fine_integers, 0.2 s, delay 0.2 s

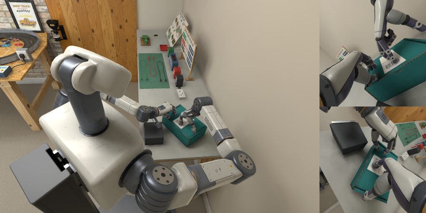R 537 -53 117, -6 -28 -96, 22 93 -28, 96, tips 15 -10 123, 24 105 125, 5 103 125, -10 40 66, -22 39 60. L 553 76 107, 52 -12 -84, -82 19 -54, 16, tips 15 -32 124, 24 -63 125, 6 -63 125, -10 -40 66, -22 -39 59. Base. Camera -76 -330 915, 55 44 -71, 67 -74 5
53744,-5304,11733,-3525,-30659,4434,9600,1501,-1023,12339,2395,10460,12472,526,10339,12532,-1002,4005,6579,-2161,3860,5956,55331,7553,10744,-17002,21262,-6195,1560,1496,-3249,12427,2362,-6290,12523,601,-6328,12481,-978,-4007,6571,-2174,-3940,5920,0,0,0

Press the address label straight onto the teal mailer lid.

51761,-4947,11369,-3462,-30549,4571,9600,1478,-991,12372,2394,10456,12490,720,10529,12530,-951,4093,6599,-2143,3859,5957,55241,7536,10270,-17038,21305,-6111,3102,1496,-1749,12627,2365,-6312,12465,599,-6323,12484,-979,-4010,6585,-2160,-3940,5923,-13,5,1
